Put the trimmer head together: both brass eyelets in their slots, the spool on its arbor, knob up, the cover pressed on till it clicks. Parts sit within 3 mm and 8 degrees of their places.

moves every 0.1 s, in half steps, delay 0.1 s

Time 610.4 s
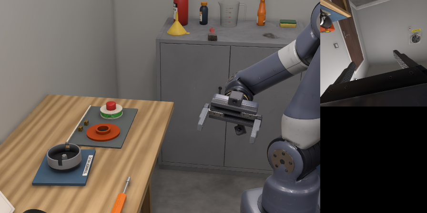C527 R534632474470507405595511470110e592569484

hold
B499498500
B498491500
B496482500
B494474500
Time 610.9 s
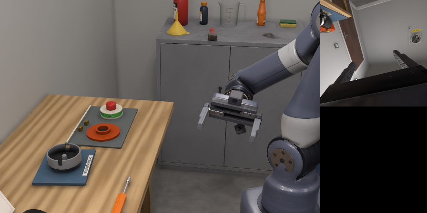C527 R534632476470507405595511470110e592569486

B492466500
B490458500
R499500504 B488452501
B487446501
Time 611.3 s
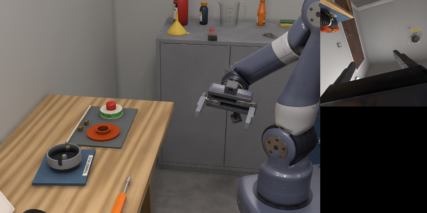C527 R533632493470507405595511470110e592569501

B486442500
B484437500
B484435501
B484434501
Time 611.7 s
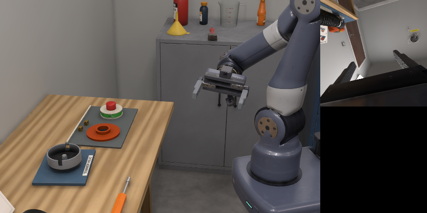C527 R534632520470507405595511471110e592569527

B484433500
B484434500
B484436500
B485440500
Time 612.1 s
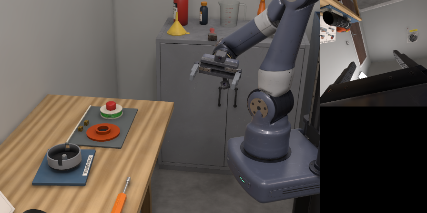C527 R533632550470507405595511471110e592569557

B486444501
B488449501
B490456500
B491463500
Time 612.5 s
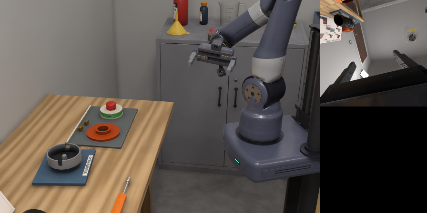C527 R533632575470506405595511471110e592569583

B493471500
B495479500
B497488500
hold
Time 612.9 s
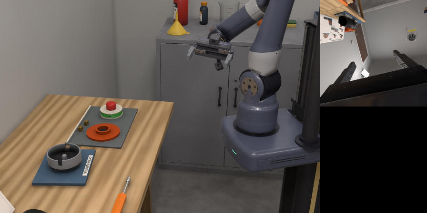C527 R533632587470506405595511471110e592569597

hold
hold
hold
R490502510505498507460
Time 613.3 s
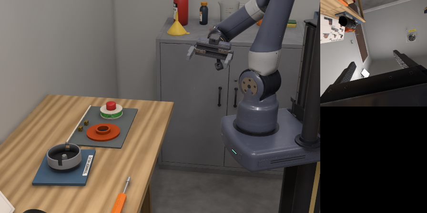C527 R533632587470507405595511471110e592569598

R480504519512496512460
R471508527517492519460
R466510532520490526460
R459512535522490526460
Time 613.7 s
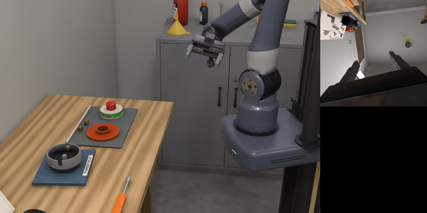C527 R528634593474514404594528478079e586568604

R457514535521488528460
R457516535521486528460
R457518535521488528460
R455518535521488528467
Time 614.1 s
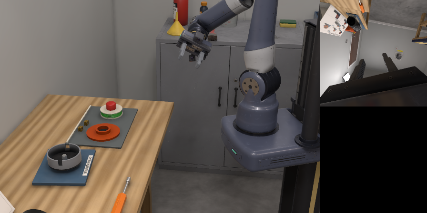C527 R519637599479523405588547492047e580568610

R455518533521486528500
R454522532519484528500
R454522530519484528500
R452522528519484528500
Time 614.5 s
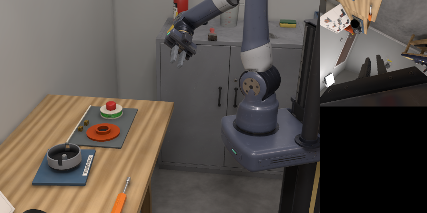C527 R509642607484533407575565510019e571569617

R452524528519484528500
R452524528517484528500
R453526526517484528500
R451526524517482528500
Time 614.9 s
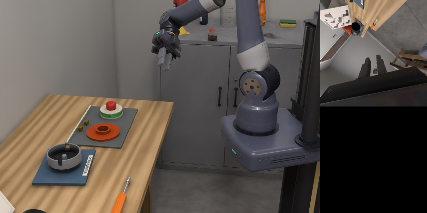C527 R499647613487543410557577528019e562572623

R451528524517480528500
R451528524517480528500
R451528522517482528500
R449530521515480527500
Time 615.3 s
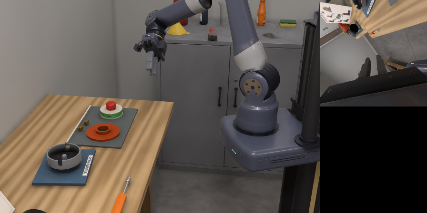C527 R487654618491552415535582546019e552575628

R450530519515480527500
R450530519515480527500
R450530515515478527500
R450532515516478525500
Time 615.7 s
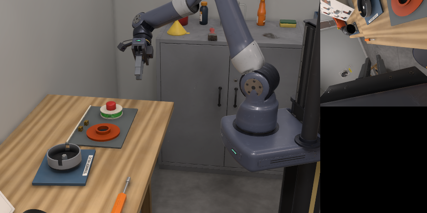C527 R476661623493560420509580559019e543580631

R450534515516478525500
R451534513516478525500
R449532511515476527500
R449532511513476527500
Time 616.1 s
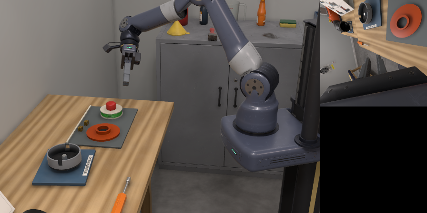C527 R465668626494567426482572567019e534586634

R452534510514476525500
R452534510516476523500
R450534507516476525500
R452534506514476525500
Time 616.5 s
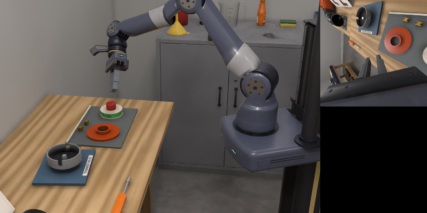C527 R453676628495574433457559568019e526592635

R453534504514474523500
R453530504514474523500
R453526502514474525500
R453524500514474523500
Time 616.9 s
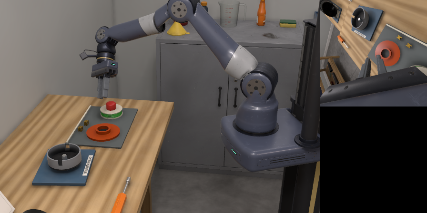C527 R442684629494579440434542562019e518600635

R455526500514474523500
R455530500514474523500
R456532498514474523500
R456538496514474521500
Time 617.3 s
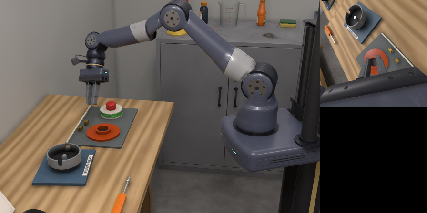C527 R432690629492584447416523550019e511607633

R456540494513474521500
R460540495513474519500
R467536494511476518500
R477526494508484514500
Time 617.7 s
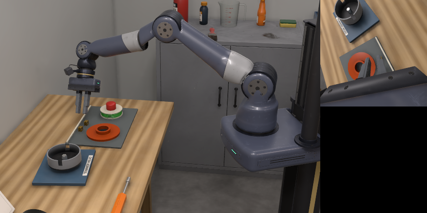C527 R422699628490588453406506533019e505616632

R488516498507490507500
R494506499503496505500
hold
R502498500
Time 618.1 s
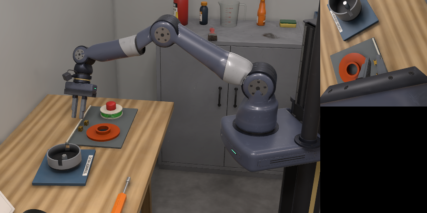C527 R419703628488589455404500526019e503620631

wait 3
R504498501
R504496499
hold
hold
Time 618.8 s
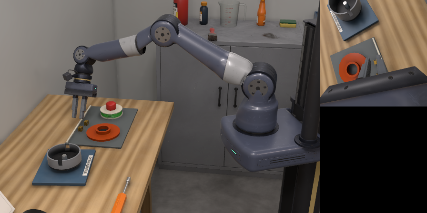C527 R420703628488589455404500527019e503620631

hold
R505516505
R508534510500502498500
R508540510
R505536505500502498500
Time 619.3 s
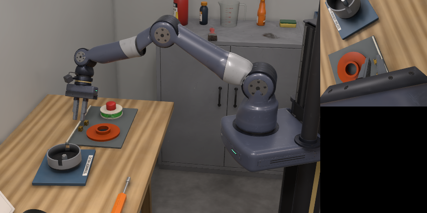C527 R420707629488589455404501527019e502622632

R504534503
R502530500
R502520500
R502510500
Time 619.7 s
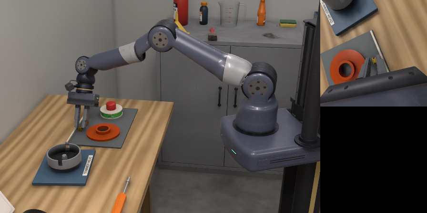C527 R421714629489589455404502528019e501625632

R502504500
hold
hold
hold
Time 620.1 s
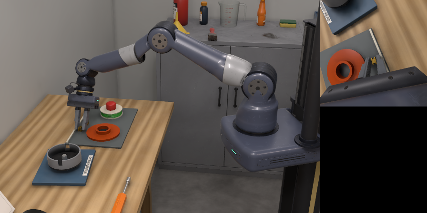C527 R421716630489589455404502528019e500626632

R502498500500500500481
hold
hold
hold
hold
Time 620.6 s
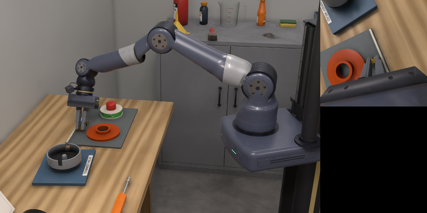C527 R421716630489589455404502528011e500626632

hold
R502484498
R502460498
R503436492500506502500
R502420480500518502500
R500416467498526502500
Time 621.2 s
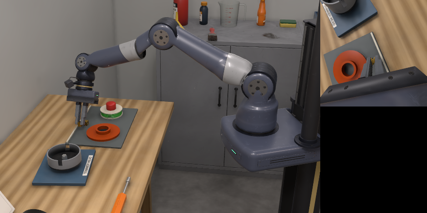C527 R421708629487589456405501530011e502621632

R497428459497530504500
R498446457497534504500
R499464461497536504500
R498480465497534506500
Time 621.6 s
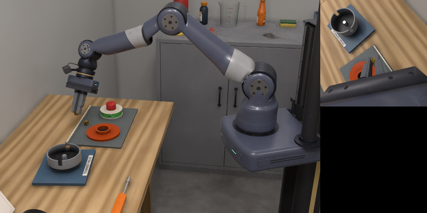C527 R420693621475588459414500551011e509606625

R497488463497534506500
R499492461497534504500
R499492459497536504500
R498494457497536506500
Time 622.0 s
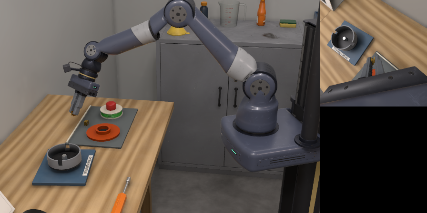C527 R419690611461586467433498574011e516597617

R498496457497534506500
R500498457497534504500
R500498457497534504500
R500500457497536504500
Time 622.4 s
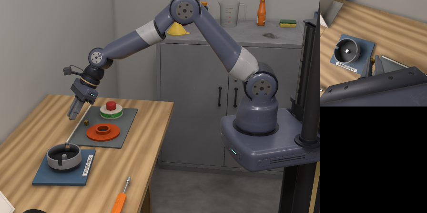C527 R418690603452584476453498588011e518594612

R500502455497536504500
R500504457497534506500
R501506464495534505500
R500508467495532503500
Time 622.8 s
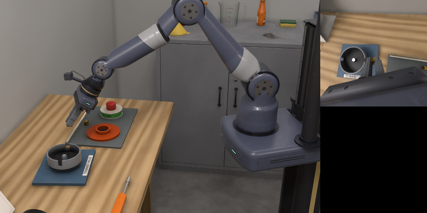C527 R417691593444582489478498597011e519593604

R500512467497526504500
R502520468497522504500
R503530472498518502500
R501528482498510500500
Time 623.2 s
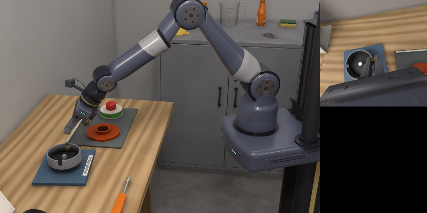C527 R417695585440580501500499600011e518596595

R501512492
hold
hold
hold
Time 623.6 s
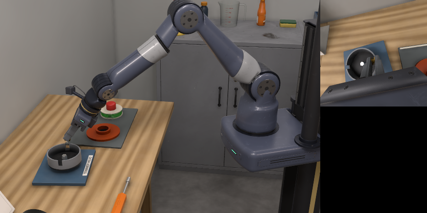C527 R417698583440580502503500600011e517597594

hold
R502500502
R501500504500502500500
hold
hold
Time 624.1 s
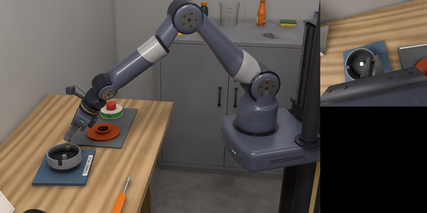C527 R417698584441580503504500600011e517597595

hold
R497504504
R493510507502502502500
R495510505
R500506502
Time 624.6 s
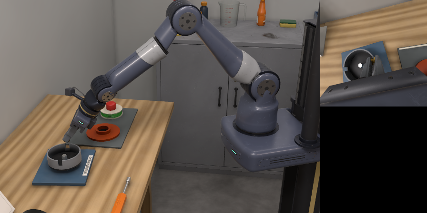C527 R416700584440580504505499600011e516598594

R502506500500500500500
R502506500
R502504500
R502502498
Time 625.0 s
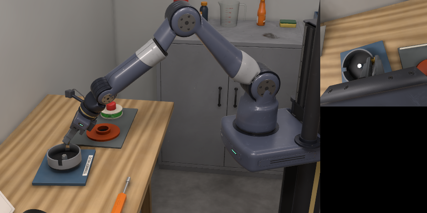C527 R415701584440580504505499600011e515599594

R503502496
R503502496
R504500499
R508500501500500498500
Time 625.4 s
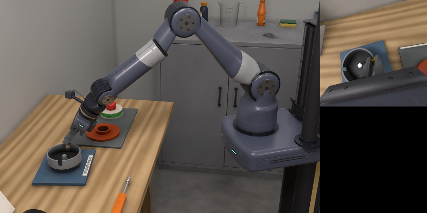C527 R416702584440580504505499600011e515599594

R508500503499500494500
R505500505500500490500
R505502505500502488500
R505502505499500486500
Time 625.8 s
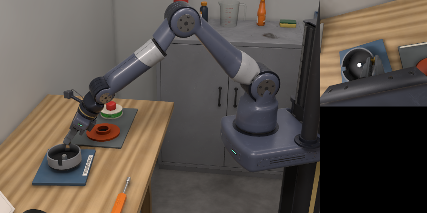C527 R416702584444583504505499600011e514600594

R504502503499500486500
R502504500501500486500
R500506500500500490500
R500506500499500494500
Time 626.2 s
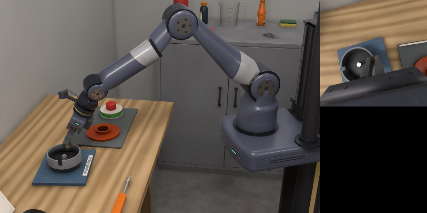C527 R416703584453588504505499600011e512602594

hold
hold
R502504502
R502510502
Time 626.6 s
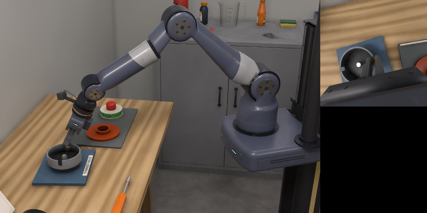C527 R416703584454589503505499600011e512603594

R502510502
R502508500
R502504500
R502502500500500500510
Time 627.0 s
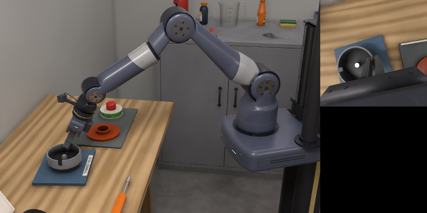C527 R416706584454589503505499600011e511604594

R502500500500500500509
hold
hold
hold
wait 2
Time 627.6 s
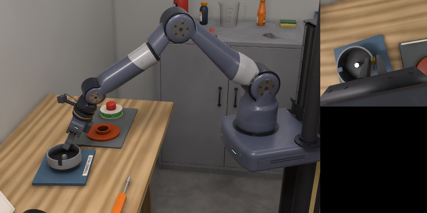C527 R416706584455589504505499600020e511604594

hold
hold
R501472504
R502448511500498500500
R504446523500484500500
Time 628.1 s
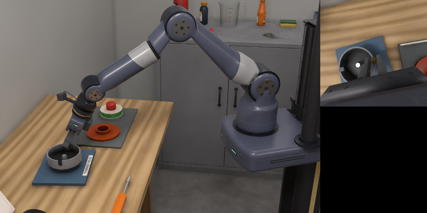C527 R416702584454589503505499600020e512603594

R506458536500472500500
R506468546500466500500
R505476550500466500500
R506482548500464500500
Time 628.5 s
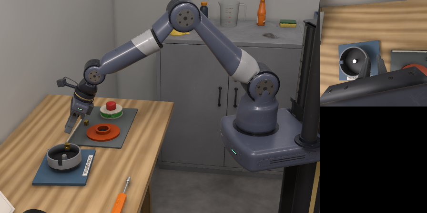C527 R417694592455589493484499599020e515597601

R506488544500464500500
R508494544500464500500
R508494548500464500500
R509494550500464500500
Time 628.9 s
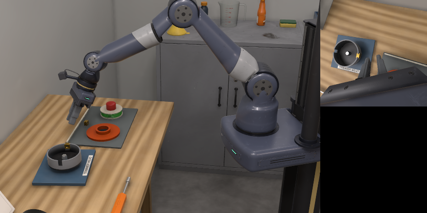C527 R418692602459589481458500591020e516596609

R509496552502464500500
R509498552502464500500
R509498552500464500500
R510500555500464500500
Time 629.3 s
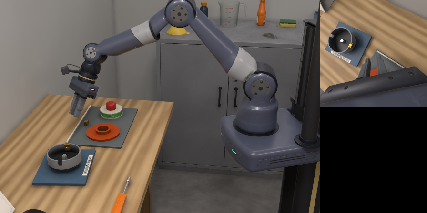C527 R420691613466589470435500576020e514599617

R510502555500466500500
R510502555500466500500
R510504557500464500500
R509508552500464500500
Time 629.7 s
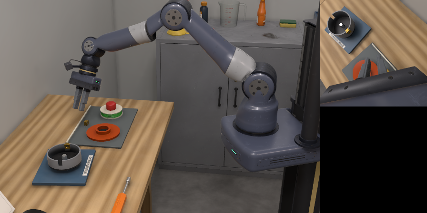C527 R422692626475589462417501555020e511604626

R510510547500466500500
R509516540500470500500
R508522536500474500500
R506536532500482500500
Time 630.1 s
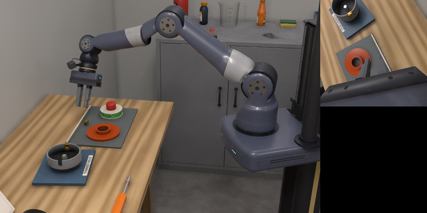C527 R424696637487589456405501531020e506615634

R505548527500490500500
R504550521500492500500
R504544513502494500500
R503526505
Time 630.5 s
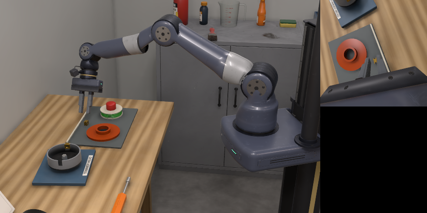C527 R424706641490589455403501524020e504622638

hold
R502498500500500500500
hold
hold
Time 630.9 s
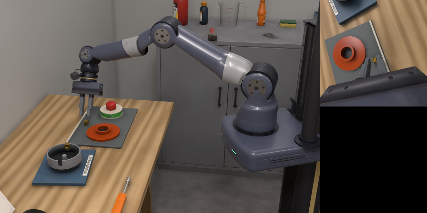C527 R424708642490589455403501524020e503623638

R502498498
hold
R503498496
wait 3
R502512498500502500500
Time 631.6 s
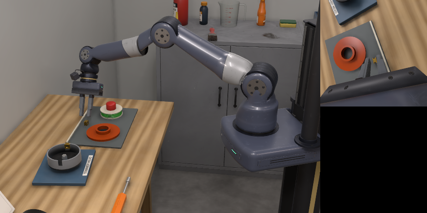C527 R424708641490589455403501524020e503623638

R502526498
R502532500500504500500
R502526500
R502520500
